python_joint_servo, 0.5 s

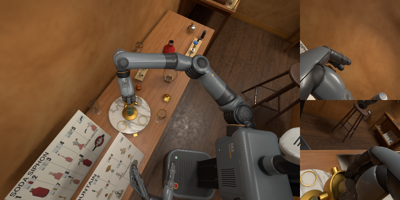R joints 92 65 -80 61 140 -98 -90, 606 -291 252, 0 0 -100, -33 94 0, 28, tips 17 25 123, 26 69 125, 6 69 125, -13 40 67. L joints 31 49 7 130 -114 49 -76, 476 54 496, 20 -98 7, -98 -20 -2, 96, tips 17 13 122, 29 -106 123, 6 -107 125, -18 -107 121. Torso joints 605. Base. Camera 537 85 1012, -5 -44 -90, -99 -10 10
right.servo_j([1.608, 1.134, -1.403, 1.060, 2.445, -1.704, -1.565])
right.gripper.move(0.028)
right.move_thumb(0.017, 0.025, 0.123)
right.move_index(0.026, 0.069, 0.125)
right.move_middle(0.006, 0.069, 0.125)
right.move_ring(-0.013, 0.040, 0.067)
left.servo_j([0.543, 0.858, 0.118, 2.267, -1.986, 0.863, -1.334])
left.gripper.move(0.096)
left.move_thumb(0.017, 0.013, 0.122)
left.move_index(0.029, -0.106, 0.123)
left.move_middle(0.006, -0.107, 0.125)
left.move_ring(-0.018, -0.107, 0.121)
torso.move(0.605)
base.move(0.000, 0.000, 0.000)

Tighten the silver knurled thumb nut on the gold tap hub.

right.servo_j([1.605, 1.231, -1.415, 1.196, 2.443, -1.552, -1.381])
right.gripper.move(0.007)
right.move_thumb(0.018, 0.033, 0.122)
right.move_index(0.025, 0.062, 0.124)
right.move_middle(0.006, 0.062, 0.124)
right.move_ring(-0.013, 0.040, 0.066)
left.servo_j([0.543, 0.857, 0.117, 2.267, -1.986, 0.863, -1.334])
